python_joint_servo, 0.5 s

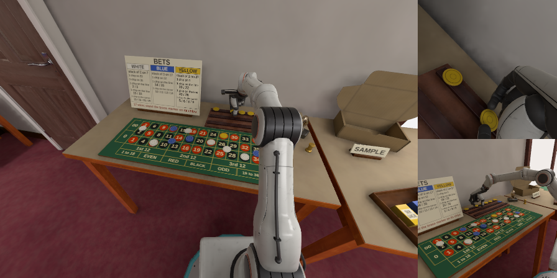R joints 3 40 63 -6 46 -21, 860 -13 16, 1 0 -100, 100 4 1, 18, tips 24 39 154, 24 94 156, 9 62 95, -14 58 85, -30 58 76. Torso joints 335. Base. Camera 25 155 565, 73 -1 -69, -2 -100 0
arm.servo_j([0.061, 0.693, 1.106, -0.111, 0.806, -0.366])
arm.gripper.move(0.018)
arm.move_thumb(0.024, 0.039, 0.154)
arm.move_index(0.024, 0.094, 0.156)
arm.move_middle(0.009, 0.062, 0.095)
arm.move_ring(-0.014, 0.058, 0.085)
arm.move_little(-0.030, 0.058, 0.076)
torso.move(0.335)
base.move(0.000, 0.000, 0.000)

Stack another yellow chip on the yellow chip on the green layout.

arm.servo_j([0.057, 0.658, 1.122, -0.123, 0.827, -0.364])
arm.gripper.move(0.003)
arm.move_thumb(0.024, 0.042, 0.153)
arm.move_index(0.024, 0.092, 0.155)
arm.move_middle(0.009, 0.063, 0.093)
arm.move_ring(-0.015, 0.060, 0.083)
arm.move_little(-0.030, 0.058, 0.075)
